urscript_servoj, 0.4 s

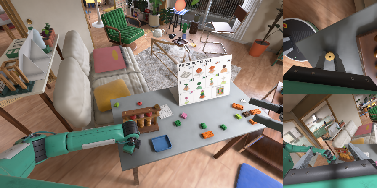R joints -3 28 34 132 -69 80 -18, 414 -296 1221, 43 90 -7, 83 -42 -36, 110. L joints 35 30 -75 104 -139 86 147, 420 93 781, 0 0 -100, 98 -22 0, 26. Torso joints 760. Base. Head 7 47. Camera 133 9 1550, 67 8 -73, 12 -99 0
servoj([-0.0498, 0.4818, 0.5969, 2.2966, -1.2068, 1.4011, -0.3210]) # right
rq_move(0) # right
servoj([0.6087, 0.5282, -1.3150, 1.8226, -2.4211, 1.4968, 2.5676]) # left
rq_move(195) # left
set_torso([0.760])
set_base([0.000, 0.000, 0.0000])
set_head([0.1215, 0.8219])

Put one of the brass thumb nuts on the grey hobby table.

servoj([0.6031, 0.5261, -1.3176, 1.8104, -2.4264, 1.4861, 2.5635]) # left
rq_move(255) # left
set_base([0.000, 0.000, 0.0003])
set_head([0.1190, 0.8227])
